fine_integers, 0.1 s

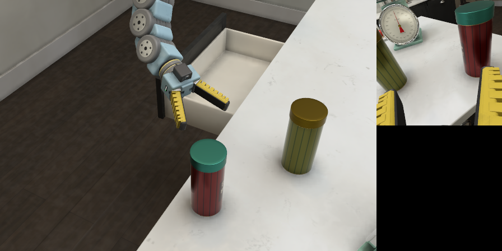R 429 -615 1035, 85 -44 -30, -46 -89 0, 92. Base. Camera 746 -1292 1677, -35 66 -67, 88 47 0
42878,-61547,103452,22599,-5574,16608,9191,0,0,0

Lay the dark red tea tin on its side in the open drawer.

42894,-61693,103530,22608,-5553,16617,9193,-102,-4278,0
